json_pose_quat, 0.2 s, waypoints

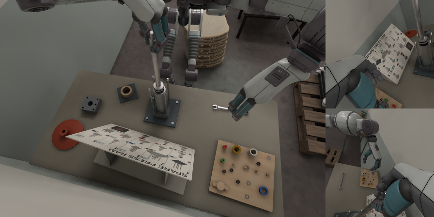R 646 -19 453, 1 3 -100, 55 83 3, 8, tips 22 43 152, 33 71 154, 9 72 154. L 723 272 303, 0 0 -100, -71 70 0, 56, tips 21 -20 153, 34 -97 155, 9 -97 154. Base. Camera 999 88 789, -42 -13 -90, -16 98 -6
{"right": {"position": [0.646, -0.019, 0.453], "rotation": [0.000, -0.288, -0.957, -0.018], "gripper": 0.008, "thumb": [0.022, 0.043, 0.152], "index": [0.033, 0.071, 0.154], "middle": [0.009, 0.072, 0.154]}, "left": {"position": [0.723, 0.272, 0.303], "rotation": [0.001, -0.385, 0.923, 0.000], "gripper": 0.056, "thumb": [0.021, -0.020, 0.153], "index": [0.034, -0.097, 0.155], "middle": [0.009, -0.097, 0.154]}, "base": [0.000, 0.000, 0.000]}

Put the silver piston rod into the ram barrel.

{"right": {"position": [0.645, -0.019, 0.443], "rotation": [0.000, -0.288, -0.958, -0.018], "gripper": 0.000, "thumb": [0.025, 0.071, 0.141], "index": [0.030, 0.057, 0.148], "middle": [0.008, 0.057, 0.147]}, "left": {"position": [0.722, 0.272, 0.304], "index": [0.033, -0.097, 0.154]}}
